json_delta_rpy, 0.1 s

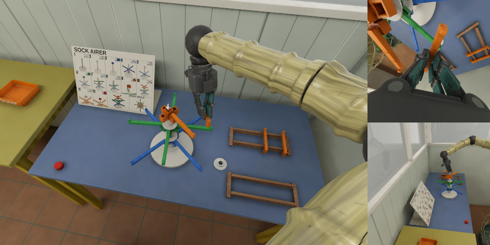R 713 -268 1026, -30 -21 -93, 56 -83 0, 11. Camera 273 -302 1552, 58 14 -80, 25 -97 1

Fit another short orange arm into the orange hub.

{"arm": {"position": {"x": 6.0, "y": 20.7, "z": 8.9}, "rotation": {"roll": 0.0, "pitch": 0.0, "yaw": 2.2}, "grip": 0.00}}
